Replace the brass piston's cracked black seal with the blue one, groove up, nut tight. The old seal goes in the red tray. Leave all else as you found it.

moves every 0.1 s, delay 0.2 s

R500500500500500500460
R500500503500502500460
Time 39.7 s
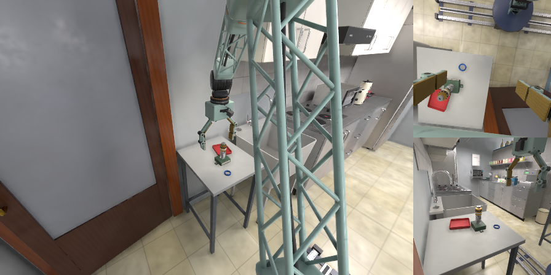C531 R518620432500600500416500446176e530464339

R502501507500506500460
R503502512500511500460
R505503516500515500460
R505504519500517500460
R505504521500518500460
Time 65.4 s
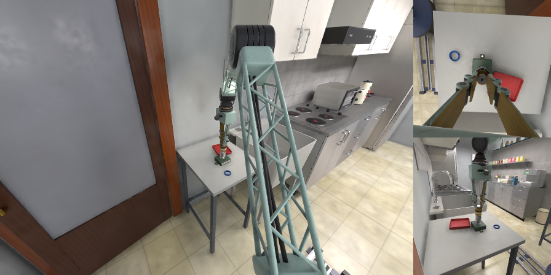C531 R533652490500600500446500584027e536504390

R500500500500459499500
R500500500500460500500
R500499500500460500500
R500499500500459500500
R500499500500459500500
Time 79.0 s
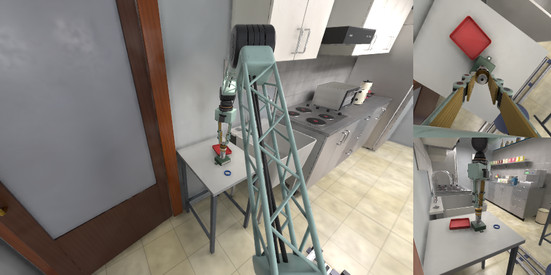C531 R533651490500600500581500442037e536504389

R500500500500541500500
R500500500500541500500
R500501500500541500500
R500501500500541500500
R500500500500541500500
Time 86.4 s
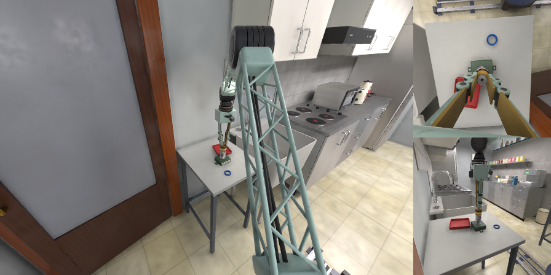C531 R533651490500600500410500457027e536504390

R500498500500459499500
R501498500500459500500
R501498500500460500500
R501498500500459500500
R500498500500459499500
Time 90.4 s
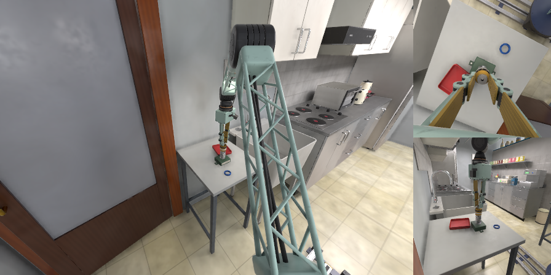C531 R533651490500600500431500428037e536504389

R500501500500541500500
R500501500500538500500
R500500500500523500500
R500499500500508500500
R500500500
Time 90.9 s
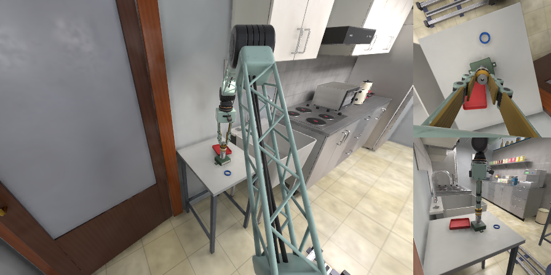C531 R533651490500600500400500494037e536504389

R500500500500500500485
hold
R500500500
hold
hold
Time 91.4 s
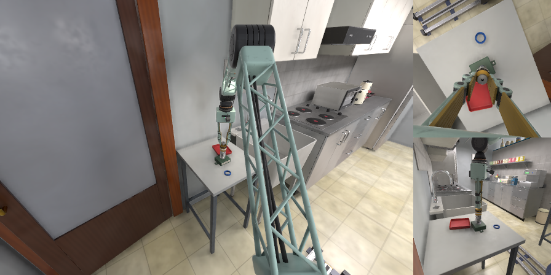C531 R533651490500600500400500502030e536504389

hold
R500500500500497500493
R500500500500482500504
R501500500500467500500
R501500500500460500500
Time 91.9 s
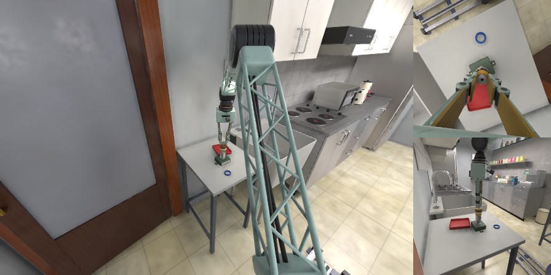C531 R533651490500600500400500497027e536504389

R501500500500460500500
R501500500500459500500
R501500500500459500500
R501500500500459500500
R501500500500459500500
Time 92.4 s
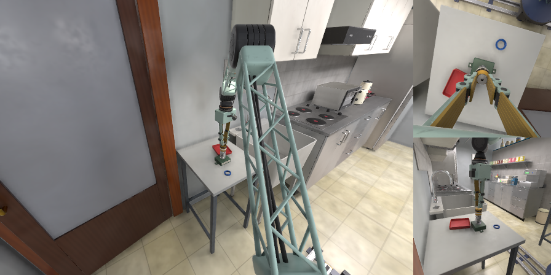C531 R533651490500600500429500430027e536504389

R501500500500459500500
R501500500500459499500
R501500500500459499500
R501500500500459499500
R500500500500459500500
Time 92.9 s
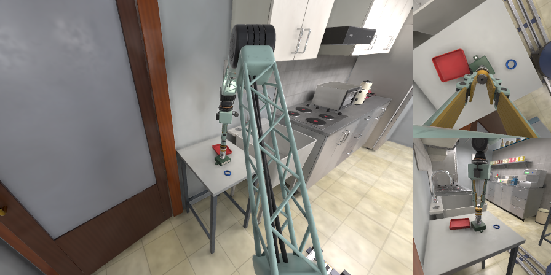C531 R533651490500600500498500400027e536504389

R500500500500460500500
R501500500500460500500
R501500500500459500500
R501500500500459500500
R500500500500460500500
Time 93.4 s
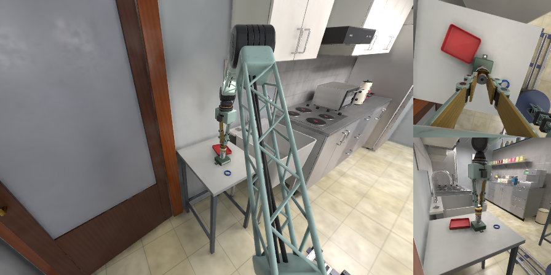C531 R533651490500600500569500427027e536504389

R500500500500461500500
R500499500500473500500
R500497500
hold
R500498500501500500500
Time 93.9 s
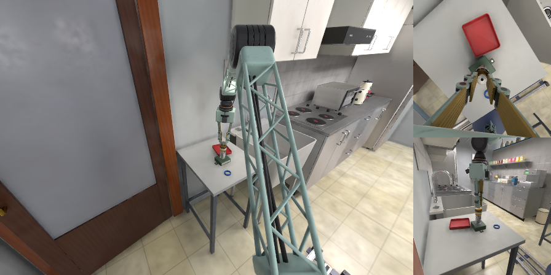C531 R533651490500600500598500481027e536504389

R500500501
hold
hold
hold
R500501500
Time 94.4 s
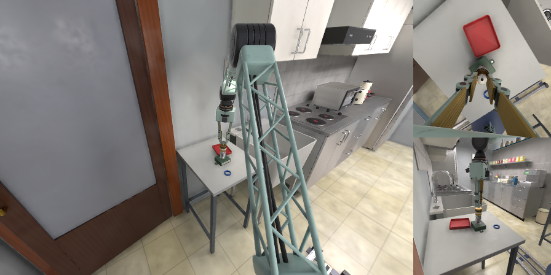C531 R533650490500600500598500481027e536503389

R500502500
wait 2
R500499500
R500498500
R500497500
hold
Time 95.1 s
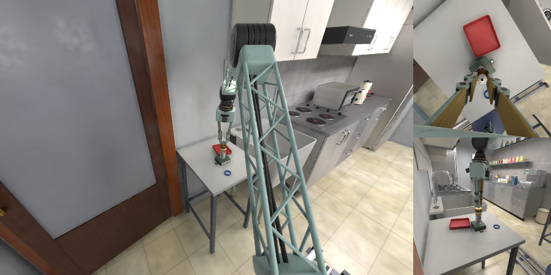C531 R533650490500600500598500481027e536503389

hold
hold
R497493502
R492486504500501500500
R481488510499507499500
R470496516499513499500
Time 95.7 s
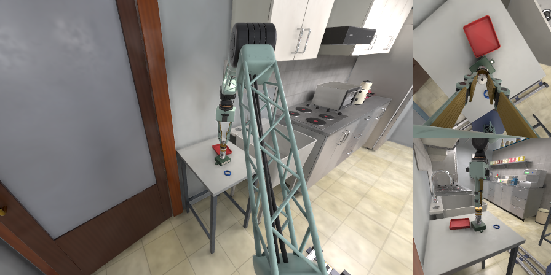C531 R532648490499600501598501481027e536503388

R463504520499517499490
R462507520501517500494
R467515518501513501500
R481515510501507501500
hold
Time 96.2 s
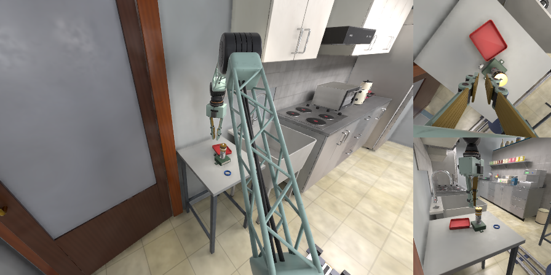C531 R517646498501600499591499459019e527510393

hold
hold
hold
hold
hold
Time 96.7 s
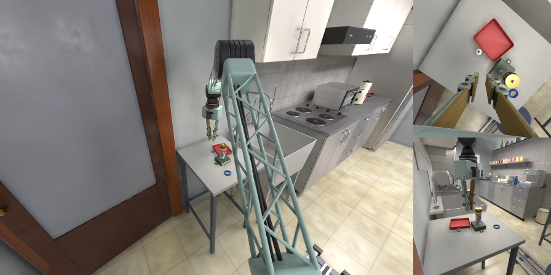C531 R512650501500600500588500453022e524513396

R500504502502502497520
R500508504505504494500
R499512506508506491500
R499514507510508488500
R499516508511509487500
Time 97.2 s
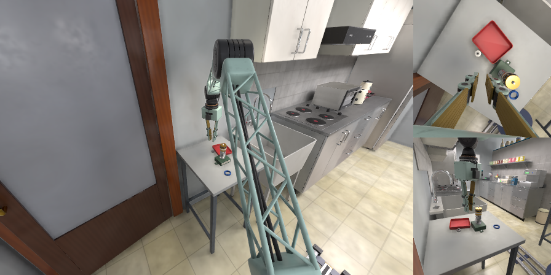C531 R512651502504600503587498451025e523513395

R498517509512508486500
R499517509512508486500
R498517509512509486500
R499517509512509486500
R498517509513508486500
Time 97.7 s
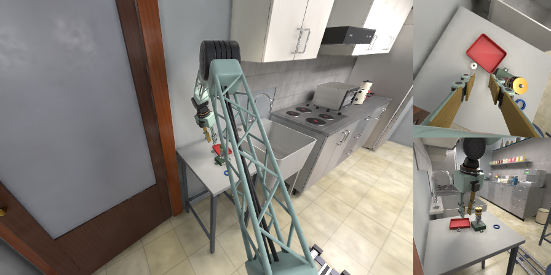C531 R512660506527595519577491437042e511514394

R498517509513508486500
R499517509512509486500
R499517509512509485500
R499517509512508485500
R498516509513508485500
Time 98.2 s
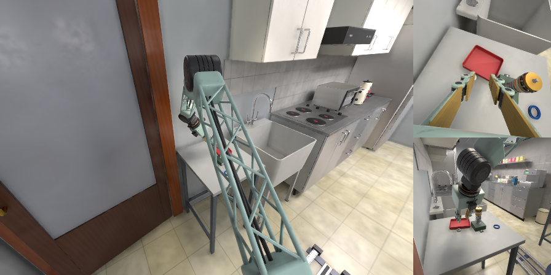C531 R512669511551581530563489423042e497526398

R499517509513509485500
R499517509513509485500
R499517508512508486500
R499516508511507486500
R499514507511507487500
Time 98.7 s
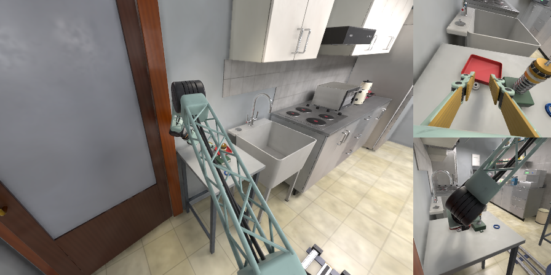C531 R511677515573559534547493412042e482549405

R499512505509505490500
R499507503506503493500
R500503502503501496500
hold
R500499500501499499500
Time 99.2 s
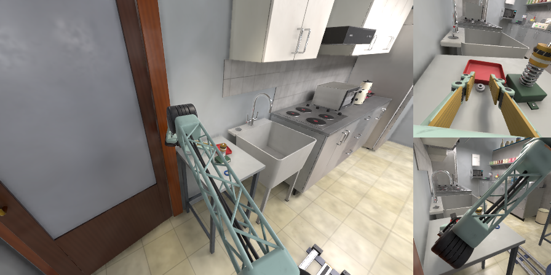C531 R511684519586540532535499406042e475573410

hold
R500502500
R502506501
R504511501
R504512501
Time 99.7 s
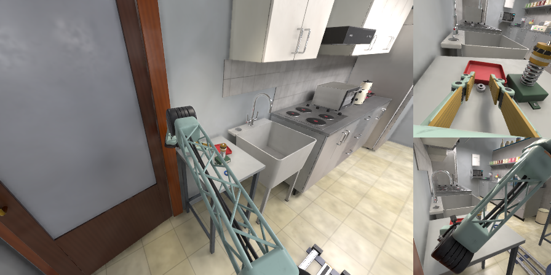C531 R511684519587538533535500407042e474575410

R503510501
R502508501
R502507501
hold
R500502500
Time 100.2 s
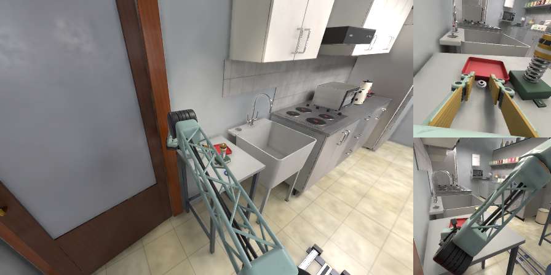C531 R513690519587537533535500406042e475579411

R499500500500500500481
hold
R500500500
hold
hold
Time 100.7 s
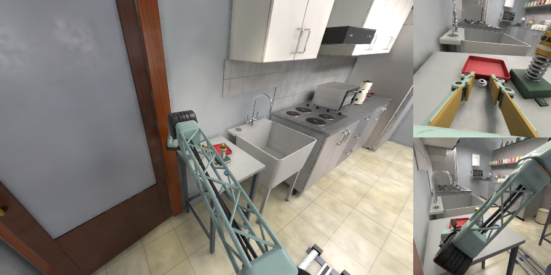C531 R513691519587537533535500406042e475580411

hold
R500499500
R498496499500500500494
R496493498
R494492497498500504500
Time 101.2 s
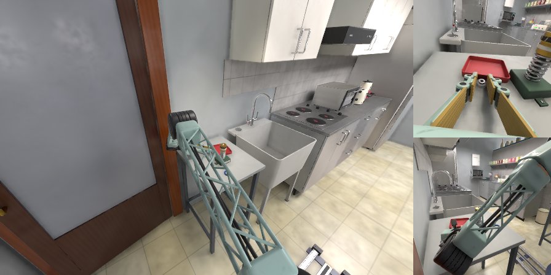C531 R513690519587537533535500406027e475580411

R495493497496500509500
R495492496494500514500
R494492497492499518500
R494493496491499520500
R495495496490499521500
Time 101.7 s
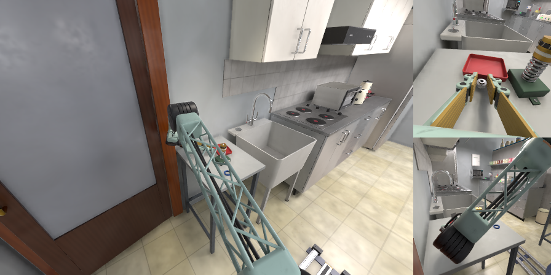C531 R510687518581550531537499407027e476570409

R496497497491499520500
R496498497491499520500
R497499498491499520500
R497500498491499520500
R497501499491499520500
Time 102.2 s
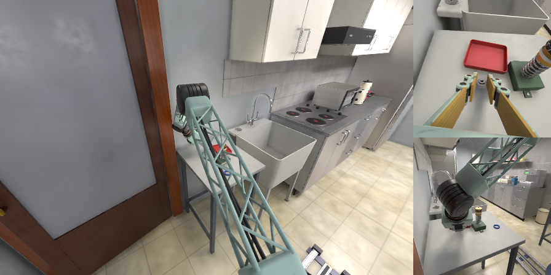C531 R507685516558578523539498408027e488550407

R498501499491499520500
R499502499492499520500
R500503499492499520500
R500503500492499520500
R500503500491499520500
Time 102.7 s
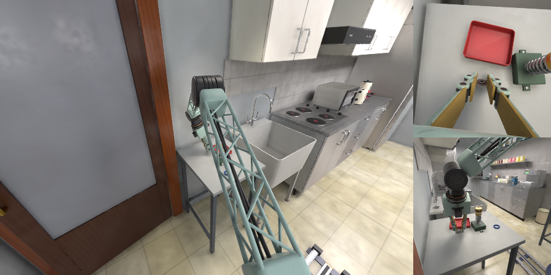C531 R506686515529595511542497409027e503542409

R500504500491498520500
R501505501491498520500
R502504501492499520500
R502503501492499519500
R501503501493499517500
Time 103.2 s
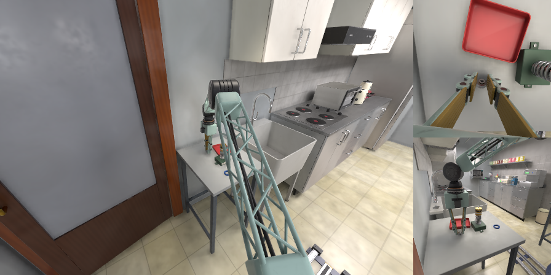C531 R506687515496600496545498411027e520547414

R501503501495499514500
R501505500497500508500
R500506499
R500506500
hold
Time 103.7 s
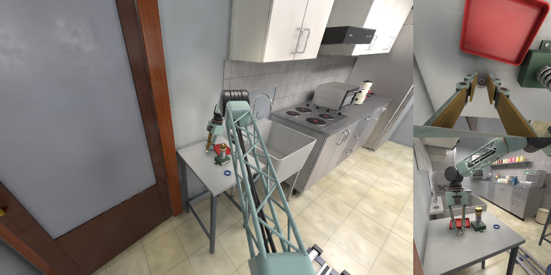C531 R506689515475596486546500411027e532558419

hold
hold
R500500500500500500510
R500500500500500500507
hold
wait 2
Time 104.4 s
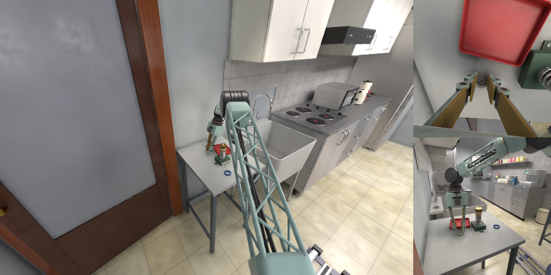C531 R506690515475596486546500411027e533559420

hold
R499500500501500498500
R499498499503500494500
R498497499506500489500
R497496498508500485500
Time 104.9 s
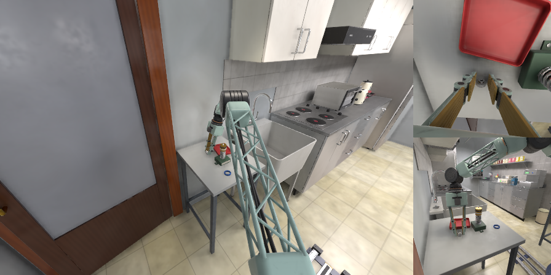C531 R506690515476596487546500411034e532559419

R496497498509500483500
R496497498509500482500
R496497498509500481500
R495499498509500481500
R495499498509500481500
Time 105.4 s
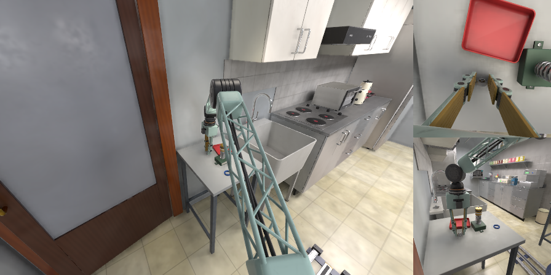C531 R505689515499600500546501411034e520545413

R496499498509500481500
R495499498509499481500
R495500498509499481500
R495501498510500481500
R496501498510500481500
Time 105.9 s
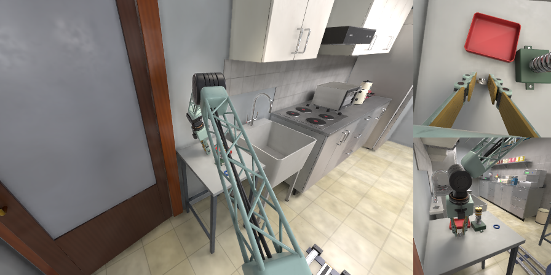C531 R503688513530594516546500411034e502539407

R495501498510500481500
R495502498509500481500
R495503498509500481500
R497502499510500481500
R497504499510500481500
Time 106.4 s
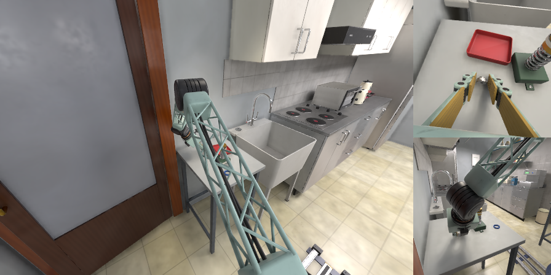C531 R501689512557577530547500412034e485545404

R496503498510500481500
R496503498509500482500
R497503499508500485500
R499502500506500489500
hold
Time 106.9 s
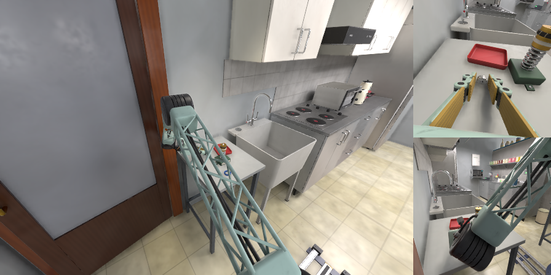C531 R499690511576550540547500412034e471562404

hold
hold
hold
R501500500
R502500500500501500488
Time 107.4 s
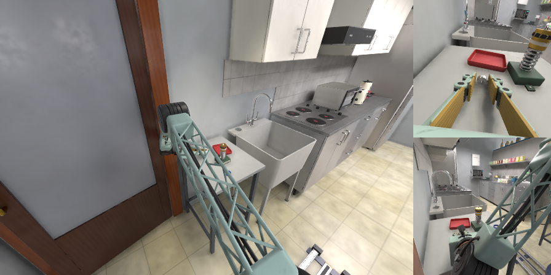C531 R499690511581541543547500412034e467568405

hold
hold
hold
hold
R500498501500500500494
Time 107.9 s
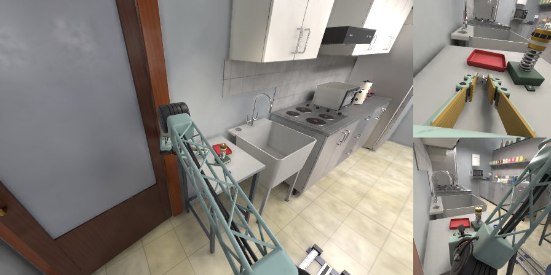C531 R499690511581541542546500411028e467569405

R500495501
R500495500498500504500
R501497500496500508500
R502497500493500513500
R502498501491500516500
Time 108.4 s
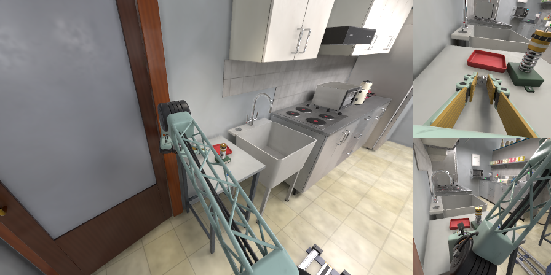C531 R499689512580544542546500411027e468567405

R502496500491500518500
R502497502491500518500
R502497501490500518500
R502499501490500518500
R503498502491500518500
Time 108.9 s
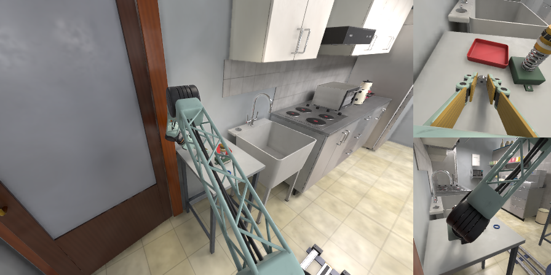C531 R500688512565569534546500411027e478551404

R503499502491500518500
R503499502491500518500
R503500501491500518500
R503500502491500518500
R503499502491500518500
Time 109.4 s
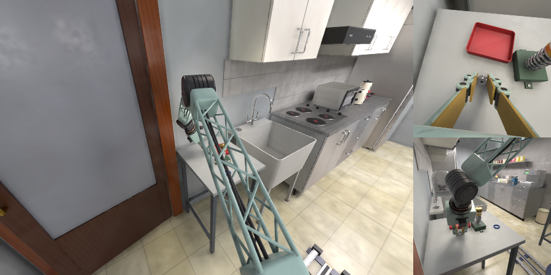C531 R501687513541589521546499411027e494541405

R503500502491500518500
R504501502492500518500
R504501502492500517500
R503501501491500517500
R503501501491500518500
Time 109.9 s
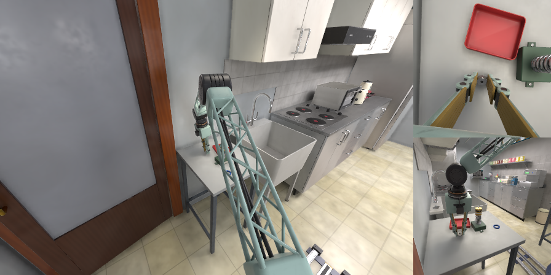C531 R503687513512599506546500411027e510541409

R503502501491500518500
R503501502493500516500
R502502501494500512500
R501503500496500507500
R500504500
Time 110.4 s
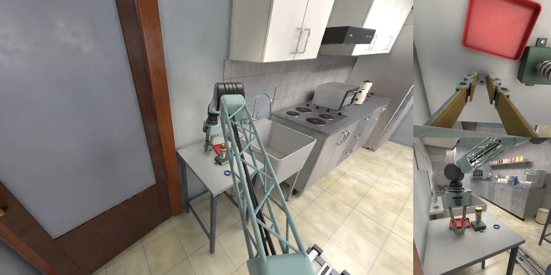C531 R504688514485598492547500412027e525550416

R500506500
R500504499
hold
R500500500
hold
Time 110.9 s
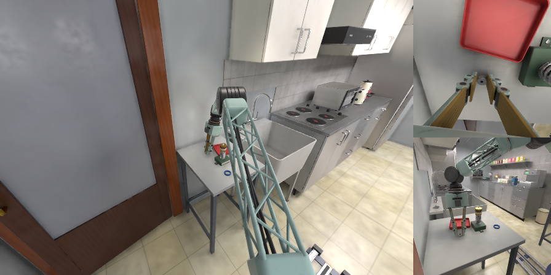C531 R504690514481598489547499412027e528555418

hold
R500500500500500500513
hold
hold
hold
hold
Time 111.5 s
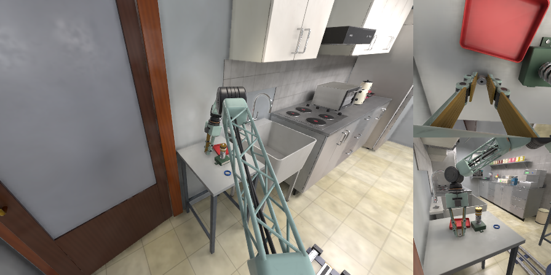C531 R504690514481598489547499412033e528555418

hold
R500499500
R500491500
R501481499501500500518
R503473498501497499500
R505470496502493498500
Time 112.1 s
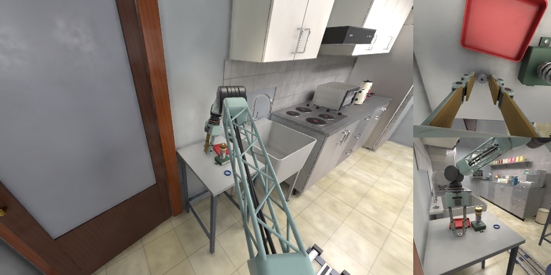C531 R504687514481598489547500412041e528554417

R507466494503488496500
R509458491504485495500
R510455491504484494500
R511456491504483493500
R512457490504483493500
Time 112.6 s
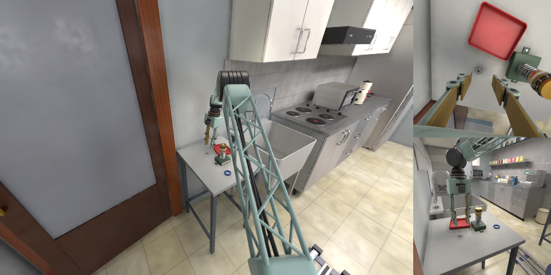C531 R508668511487599493562503422059e528538411

R513460488504484494500
R518466484503487495500
R523473480502490495500
R530484473501494497500
R534493470
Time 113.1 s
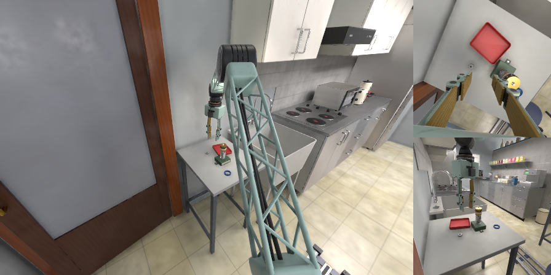C531 R516648504498600500582501442059e527516398

R531502474
R523508480
R514515487
R509519492
R504519497
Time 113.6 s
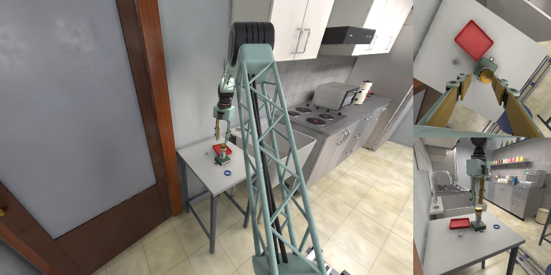C531 R531647491500600502584501445059e535502388

R502516498
R500509500
hold
hold
hold
